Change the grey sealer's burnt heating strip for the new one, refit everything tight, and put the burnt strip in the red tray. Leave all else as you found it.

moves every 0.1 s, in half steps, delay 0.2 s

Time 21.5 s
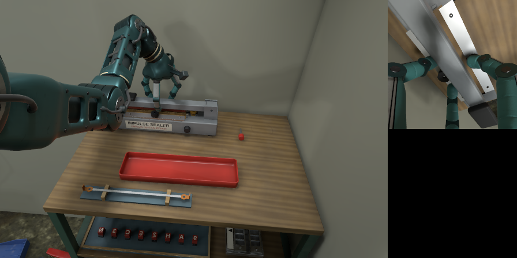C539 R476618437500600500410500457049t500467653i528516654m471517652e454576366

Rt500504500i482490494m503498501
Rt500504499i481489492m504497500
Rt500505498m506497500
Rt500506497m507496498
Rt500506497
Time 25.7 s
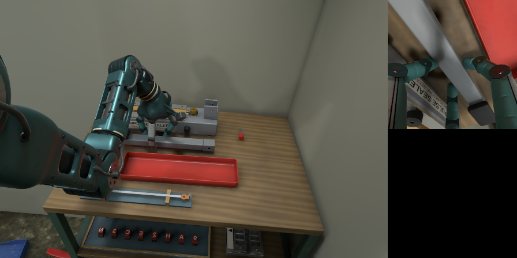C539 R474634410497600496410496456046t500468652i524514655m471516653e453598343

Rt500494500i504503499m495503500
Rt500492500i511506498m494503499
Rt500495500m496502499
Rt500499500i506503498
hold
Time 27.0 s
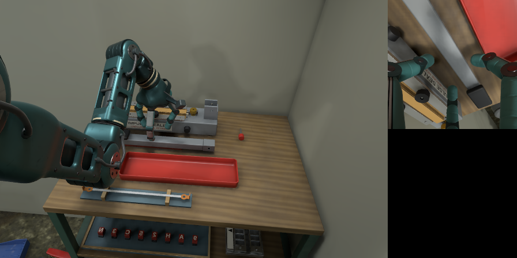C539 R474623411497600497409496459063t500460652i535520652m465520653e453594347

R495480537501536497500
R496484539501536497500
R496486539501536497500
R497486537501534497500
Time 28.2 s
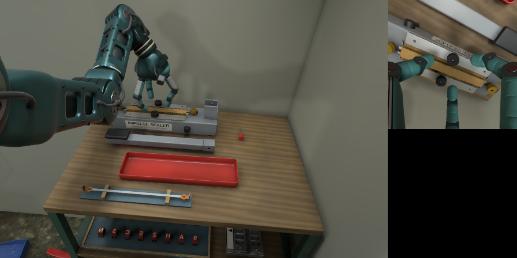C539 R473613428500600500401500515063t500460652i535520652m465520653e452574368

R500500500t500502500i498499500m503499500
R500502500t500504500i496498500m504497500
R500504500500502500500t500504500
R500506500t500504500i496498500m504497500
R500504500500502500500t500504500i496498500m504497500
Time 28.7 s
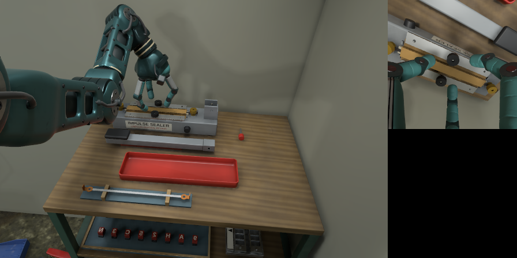C539 R473613428500600500401500515058t500463652i532519652m468518653e452574368

R500504500t500504500i496498500m504497500
R500504500500502500500t500504500i496498500m504497500
R500504500t500504500i497498500m504497500
R500504500500502500500t500504500i496498500m504497500
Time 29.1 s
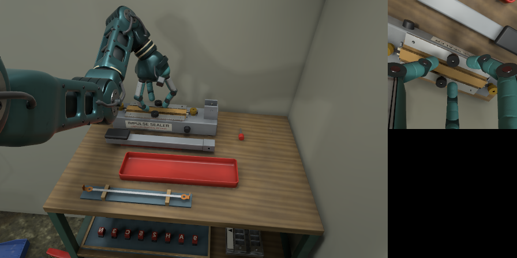C539 R473614428500600500401500516047t500468652i528516652m473516653e452574368

R500504500500502500500t500504500m504497500
R500504500t500504501i497498501m504497500
R500504500500502500500t500504501i497498501m504497500
R500504500t500504500i496498500m505497500
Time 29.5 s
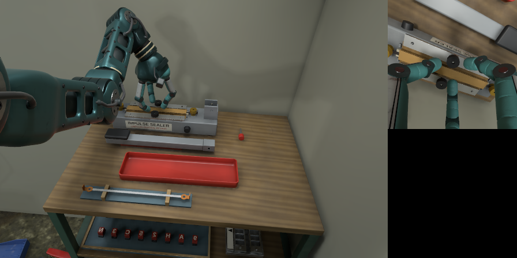C539 R473615428500600500402500518037t500473652i524514652m478513653e452574368

R500504500500502500500t500506500i495497500m505497500
Rt500506500i495497500m505497500
R500504500t500505500i495497500m505497500
R500504500500502500500t500506500i495497500m505497500
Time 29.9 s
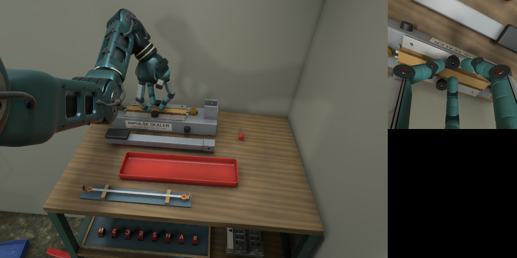C539 R473616429500600500402500519026t500479653i520511653m483510653e452574368

R499504498t500506500i495497500m505497500
R500502500t500505500i495497500m505497500
R500502500t500506500i495497500m505497500
R500502500500502500500t500506500i495497500m505497500
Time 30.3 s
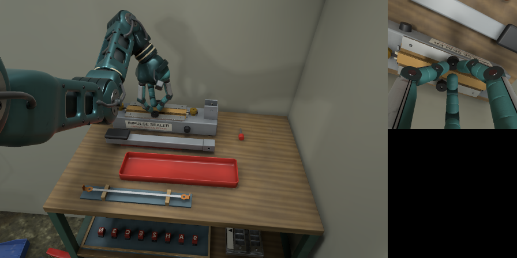C539 R473616428500600500402500520012t500486653i514508653m489506653e452574368

R500504500t500506500i495497500m505497500
Rt500505499i494497499m504498499
R500502500t500503499i496498499m503499499
R500502500t500506497i494497497m507496496
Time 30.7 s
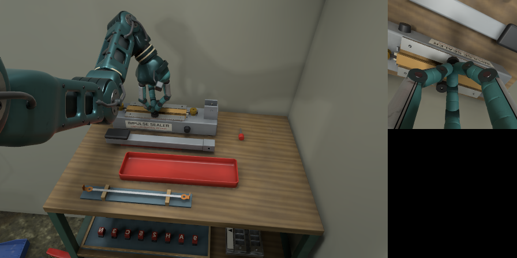C539 R473617428500600500402500521001t500492653i509505653m493504654e452574368

R500502500500502500500
R500502500
Ri495497497m507496496
R500506500
R499524498
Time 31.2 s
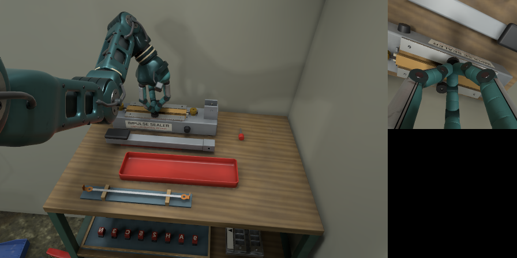C539 R473618429500600500402500521000t500493653i507504653m494504654e452573368

R499542498500492500500t500505497
R500534500500450500500t500504498m506497497
R500534500498406501500t500507497i492495496m509495496
R500534500496382500500
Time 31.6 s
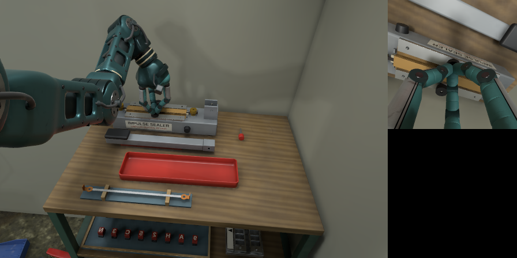C539 R473619429500600501402500520000t500493653i507504653m494503653e452574367

R499534498496376500500m509495495
R501534497497374499500
R501530497497382499500
R501510497497424499500
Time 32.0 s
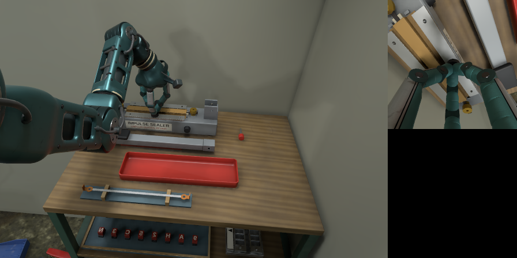C539 R473619429500600501415500447000t500493653i507504652m494503653e453585358

R504490498498478501500
R502488499498544501500
R500488500498594501500
R497494497500618500500
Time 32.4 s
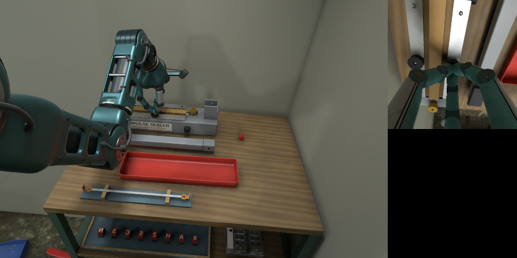C539 R473619429500600500454500411000t500493653i507504653m494504653e456590353

R500496500502622499500
R499500503500622500500
R502504504499616498500
R501522502499574498500
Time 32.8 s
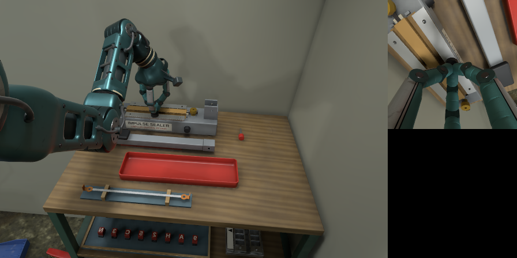C539 R472618428499600500406500467000t500493653i507504653m494504653e452583360

R500540500500520500500t500505498i495497497m507496497
R499534498500456500500
R499534498498404501500t500507497i493496496m509495496
R499534498496378500500m510494495
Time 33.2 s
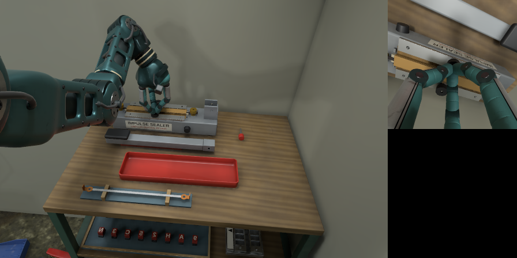C539 R473619429500600501402500520000t500493653i507504653m494504653e452574367

R499534498496374500500
R501534497496374500500
R501530497497382499500
R503512497497422499500
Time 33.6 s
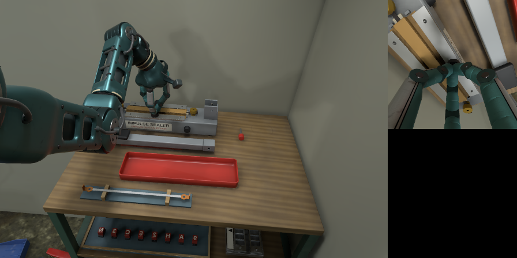C539 R473619429500600501415501448000t500493653i507504652m494504653e453585358

R504492498497476499500
R502488499498542501500
R500488500500592500500
R499494498502616499500
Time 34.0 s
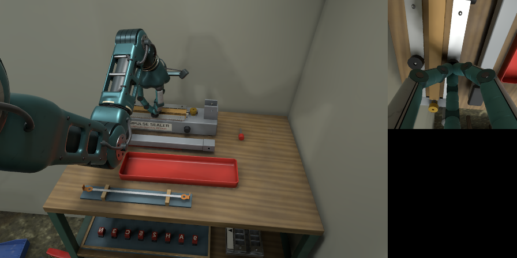C539 R473619428500600499454500411000t500493653i507504653m494504653e456589354

R498498501502622499500
R499500503500624500500
R502504504499616498500
R502522504499574498500
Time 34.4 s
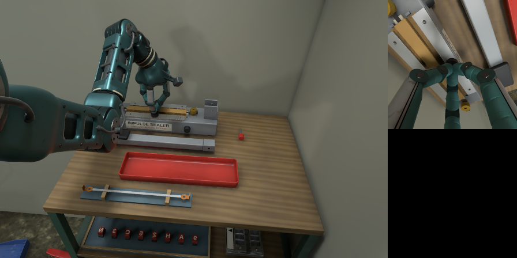C539 R472618428499600500406499467000t500493653i507504653m494504653e452583361

R500540500500520500500t500505497i495497497m507496496
R499534498500454500500t500504498m506497497
R499534498498404501500t500507497i492496496m509495495
R499534498496380500500
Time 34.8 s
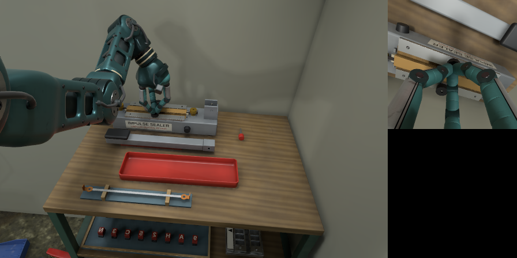C539 R473619429500600501402500520000t500493653i507504653m494503653e452574368

R499534498496374500500
R500534496497372499500
R501530497497380499500
R503512497497422499500
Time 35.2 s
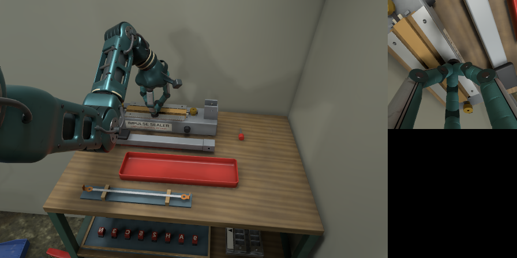C539 R473619429500600501415501448000t500493653i507504652m494503653e453585358

R504492498498476501500
R504488498498542501500
R500488500500592500500
R497494499500618500500
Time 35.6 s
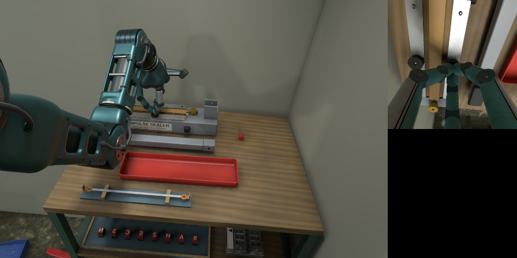C539 R473619428500600500454500411000t500493653i507504653m494504653e456589354

R498498501502622499500
R499500503502624499500
R502500504499616498500
R503498503499574498500
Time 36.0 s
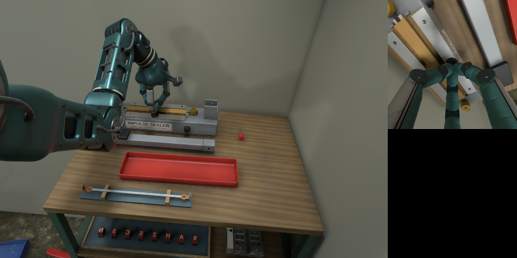C539 R472618428499600500406499467000t500493653i507504653m494504653e452583361

Rt500505497i495497497m507496496
R499500498
Rt500504497m506496496
R498504501m506496497
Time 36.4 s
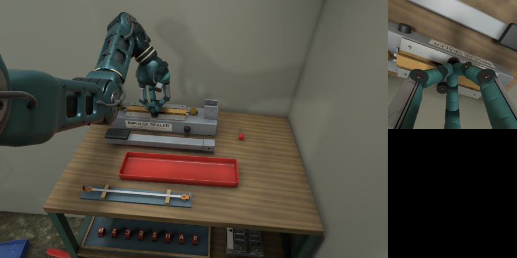C539 R473618429500600500402500522000t500493653i507504653m494504653e452574368

R501526502i495497497
R500542500500492500500
R500534500500452500500m505497497
R499534498498406501500t500507497i493496496m508495496
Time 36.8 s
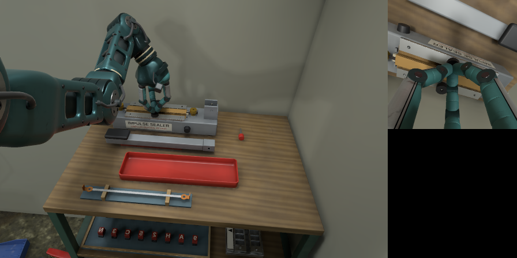C539 R473619429500600500402500521000t500492653i507504653m494503653e452574368

R499534498496380500500
R499534498496374500500
R501534497496374500500
R501530497497384499500t500507497i493496496m509495496
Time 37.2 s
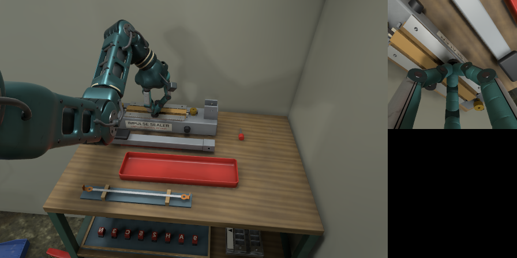C539 R473619429500600502405501468000t500493652i507504652m494503652e452583360

R503510497497424499500
R504490498498478501500
R504488498498542501500
R500490500500594500500
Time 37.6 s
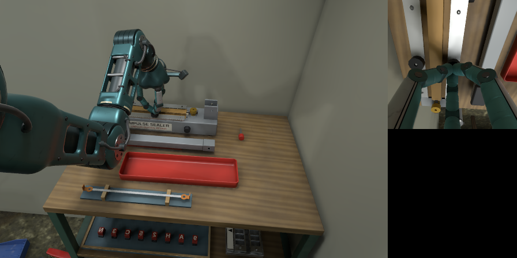C539 R472619429500600501454501411000t500493652i507504652m494503653e456589354

R497494497500618500500
R498496501500622500500
R499500503499624498500
R502504504499616498500
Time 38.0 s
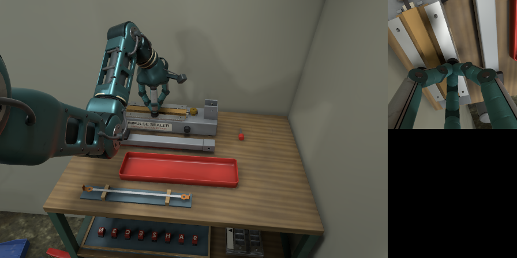C539 R473618428499600500415499447000t500493653i507504652m494503653e453585358

R501522502499574498500t500505498i495497498m507496497
R502540499500520500500
R499534498500456500500t500505498i495497498m505497497
R499534498498404501500t500507497i492496496m508495496
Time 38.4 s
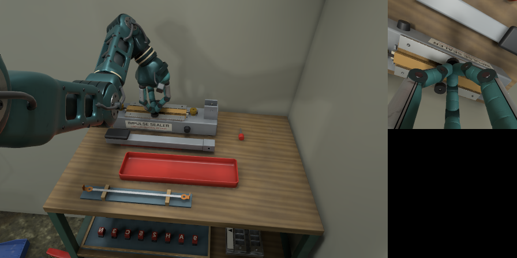C539 R473619429500600500402500520000t500492653i507504652m494503653e452574367

R499536498496378500500m509495495
R501534497496374500500t500507497
R501534497496372500500
R501530497497382499500
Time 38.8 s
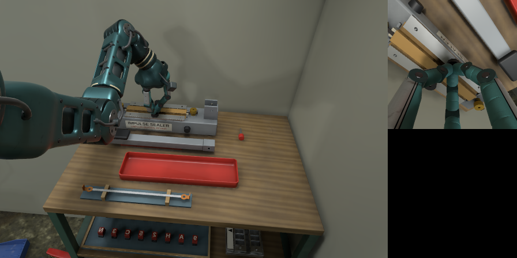C539 R473619429500600502405501468000t500493653i507504652m494503653e452583361

R503510497497422499500
R504492498498476501500
R502488499498542501500
R500488500500592500500
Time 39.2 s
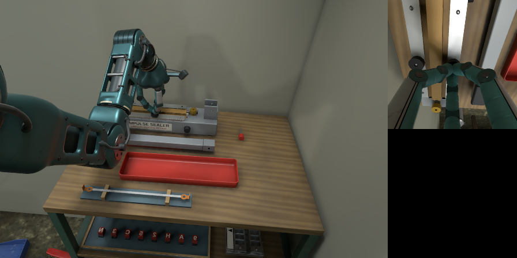C539 R472619428500600501453501412000t500493653i507504652m494503653e456589354

R497494499502616499500
R498498501502622499500
R500500504500624500500
R502504504499616498500
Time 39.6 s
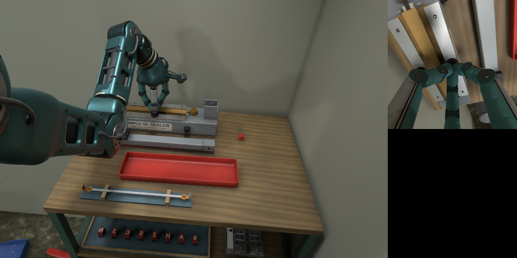C539 R473618428499600500415499447000t500493653i507504653m494504653e453585358

R501522502499574498500
R500540500499520498500t500505498i495497498m507496497
R499534498500454500500t500504498m506497497
R499534498498404501500t500507497i492496496m509495496
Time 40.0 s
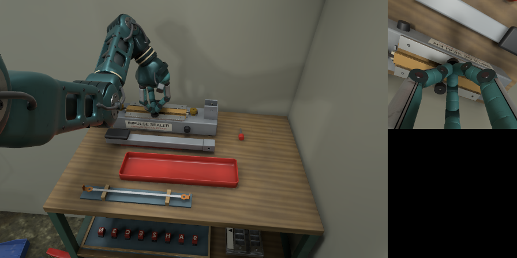C539 R473619429500600500402500520000t500493653i507504653m494503653e452574367

R499536498496380502500m509495495
R501536497496374500500
R501536497497374499500
R501530497497382499500
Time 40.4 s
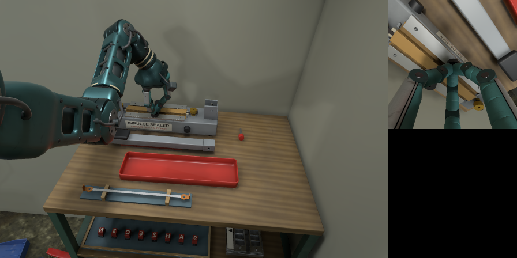C539 R473619429500600501405500468000t500493653i507504652m494503653e452583361

R504512498497422499500
R504492498498476501500
R502488499498542501500
R500488500500592500500
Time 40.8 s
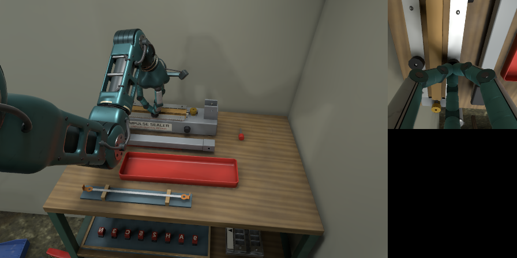C539 R472619429500600501453501412000t500493653i507504653m494504653e456589354

R497494499500616500500
R498498501502622499500
R500500504501624497500
R502504504499616498500
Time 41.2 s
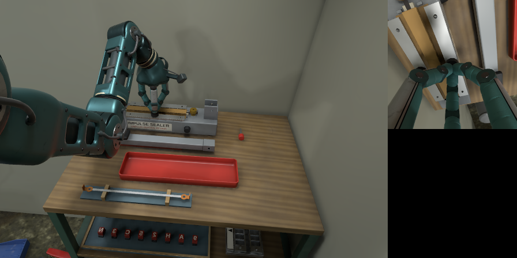C539 R473618428499600500415499447000t500493653i507504653m494504653e453585358

R501522502500574500500
R502540499500520500500t500505498i495497498m507496497
R499534498500454500500t500504498i496497497m506496497
R499536498498404501500t500507497i492496496m509495495
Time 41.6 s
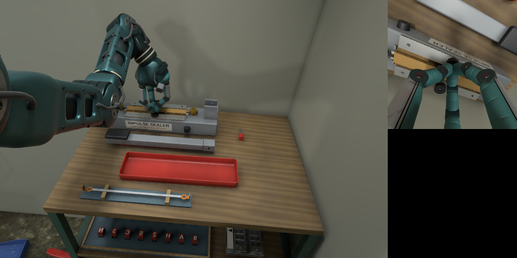C539 R473619429500600500402500520000t500493653i507504653m494503653e452574367

R499536498496380500500
R501536497496374500500
R501536497496372500500
R501532497497380499500
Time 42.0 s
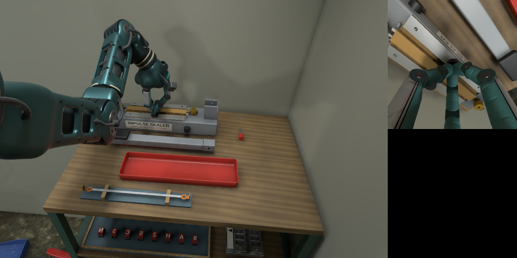C539 R473619429500600502405501468000t500494653i507504652m494504653e452583361

R504512498497422499500
R504492498498476501500
R502488499498542501500
R500490500500592500500m510494495
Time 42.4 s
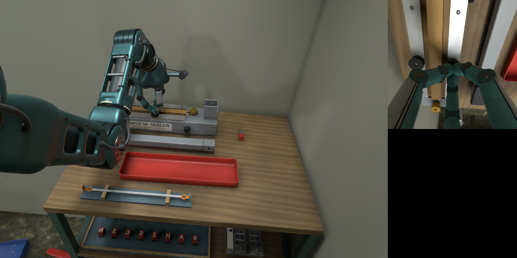C539 R472619429500600501453501411000t500493653i507504653m494504653e456589354

R497494499500618500500
R498496501502622499500
R500498504501622497500
R502504504499616498500
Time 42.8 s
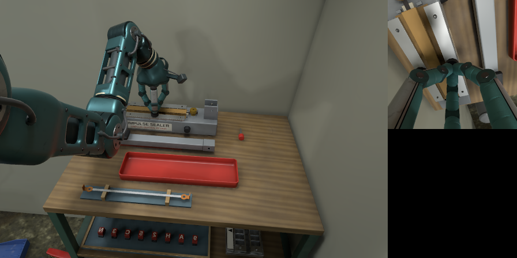C539 R473618428499600499415499447000t500493653i507504653m494504653e453585358

R501524502500574500500
R502540499500520500500t500505497i495497497m507496496
R499536498500456500500m506497497
R499536498498406501500t500507497i492496496m509495495
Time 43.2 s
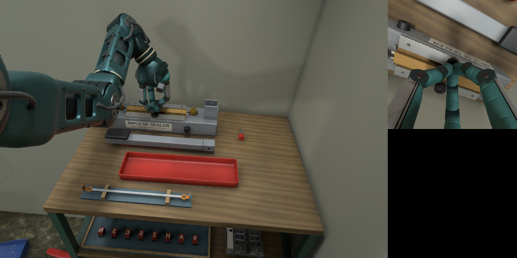C539 R473619429500600500402500520000t500493653i507504653m494503653e452575367

R499536498496378500500t500507497
R501536497496372500500
R501536497497374499500
R503532497497382499500
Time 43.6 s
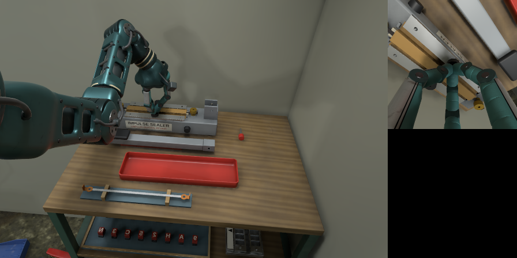C539 R473619429500600502405500468000t500493653i507504652m494503653e452583361

R504512498497424499500
R504492498497476499500
R502488499498542501500
R500490500500592500500m510494495
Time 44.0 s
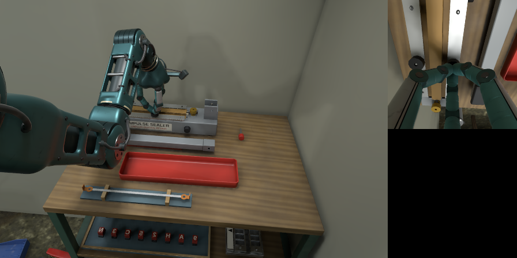C539 R472619429500600501453501412000t500493653i507504653m494504653e456589354

R497494499502616499500
R498496501502622499500
R500500504500622500500
R502500504499616498500
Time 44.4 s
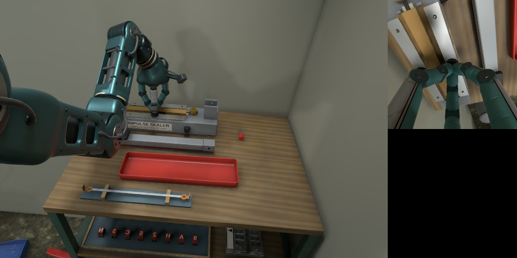C539 R473618428499600500415499447000t500493653i507504653m494504654e453585358

R503500501499574498500
Rt500505497i495497497m507496496
R500500500500504500500
Rm506496496
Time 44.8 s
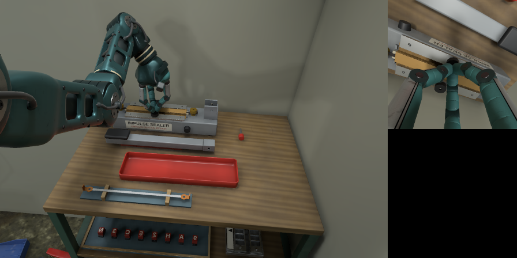C539 R473618429500600500402500520000t500493653i507504653m494503654e452574367

Ri495497497
hold
R500500500t500504498
R499512498
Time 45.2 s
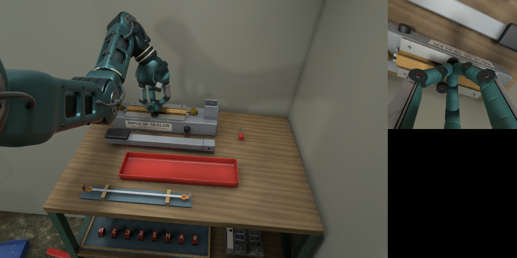C539 R473617428500600500402500522000t500492653i507504653m494504653e452574368

R499534498500502500500m506497497
R500540500500476500500
R500536500500428500500t500506497i494496496m507496496
R500536500498390501500t500507497i492496496m508495496
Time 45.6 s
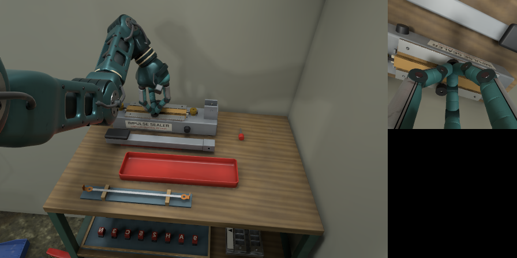C539 R473619428500600500402500522000t500492653i507504653m494503653e452574368

R500534500496376500500
R500534500496374500500m509495496
R500534500496374500500t500507497
R502522499497402499500
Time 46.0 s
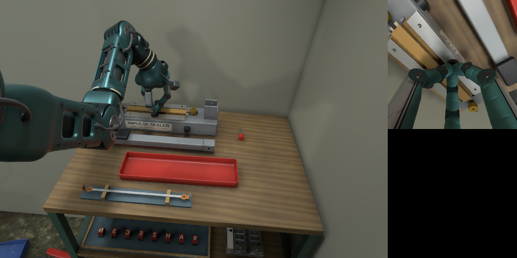C539 R473619429500600502409501458000t500493652i507504652m494503652e452584359

R502500499498450501500
R502488499498512501500
R502488499498570501500
R499492498500608500500m510494495
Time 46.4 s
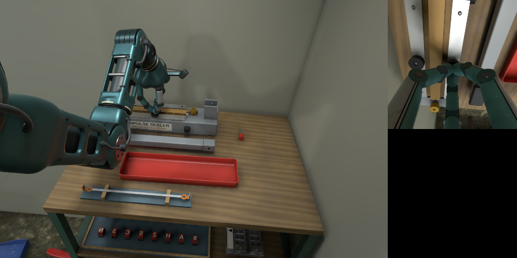C539 R473619429500600500454500411000t500493653i507504653m494503653e456589354

R497496499500622500500
R498498501499624498500
R502500504499624498500
R502512504501596497500
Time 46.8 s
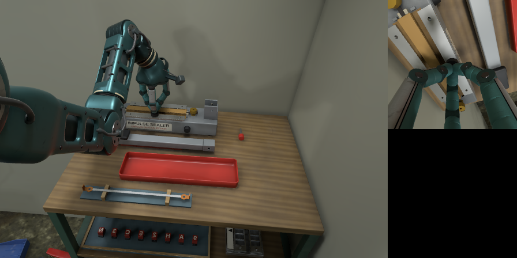C539 R473618428499600500409499458000t500493653i507504653m494503654e452584360

R501534502502548499500t500505498i495497497m507496496
R499540498500488500500m506496496
R498536496498426501500t500507497i493496496m507496496
R497536499496388502500t500507497i492495496m509495495
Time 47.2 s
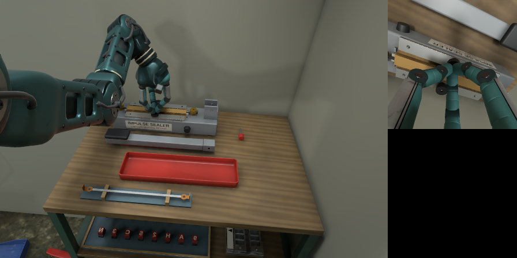C539 R473619429501600501402500522000t500493653i507504653m495503653e452574368

R499536498494374501500
R499536498496374500500
R500536496497374499500
R503522497497400499500
